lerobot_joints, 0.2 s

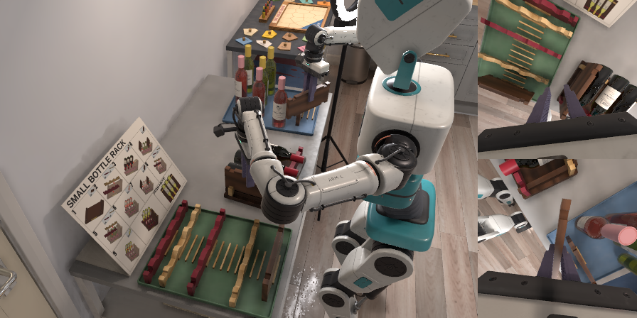R joints 78 71 -67 120 -88 102 -8, 375 -319 175, 0 0 -100, 84 -55 0, 16. L joints 97 50 -87 109 97 -96 -83, 432 219 193, 0 0 -100, 61 -79 1, 33. Torso joints 364. Base. Camera 133 1050 1060, 28 -69 -67, -93 -36 -1
{"right_j1.pos": 78.0, "right_j2.pos": 70.6, "right_j3.pos": -67.0, "right_j4.pos": 120.4, "right_j5.pos": -87.5, "right_j6.pos": 102.2, "right_j7.pos": -7.6, "right_grip.pos": 12, "left_j1.pos": 97.1, "left_j2.pos": 50.0, "left_j3.pos": -87.0, "left_j4.pos": 109.0, "left_j5.pos": 97.0, "left_j6.pos": -96.2, "left_j7.pos": -83.0, "left_grip.pos": 26, "t1.pos": 363.6, "forward.pos": 0.0, "left.pos": 0.0, "turn_left.pos": 0.0}

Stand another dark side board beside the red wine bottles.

{"right_j1.pos": 78.5, "right_j2.pos": 62.5, "right_j3.pos": -67.5, "right_j4.pos": 120.7, "right_j5.pos": -88.2, "right_j6.pos": 103.4, "right_j7.pos": 14.1, "right_grip.pos": 0, "left_j1.pos": 97.1, "left_j2.pos": 55.4, "left_j3.pos": -86.7, "left_j4.pos": 111.1, "left_j5.pos": 96.9, "left_j6.pos": -96.7, "left_j7.pos": -72.7, "left_grip.pos": 26, "t1.pos": 363.7, "forward.pos": 0.0, "left.pos": 0.0, "turn_left.pos": 0.0}
